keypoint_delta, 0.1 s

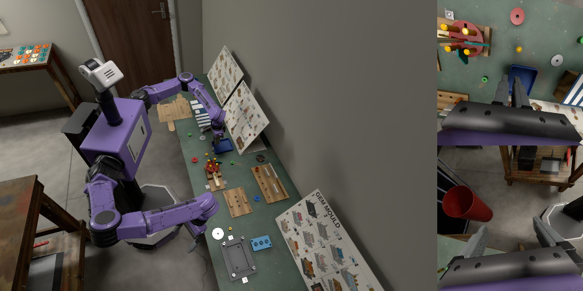R -104 966 283, -44 83 -35, -62 0 79, 94. L 28 1026 862, 1 100 0, -30 1 95, 13. Base. Camera 1171, 3 78 63, 100 -4 0

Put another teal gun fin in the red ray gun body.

R500500500 L486503559498499501498500501 B500500500
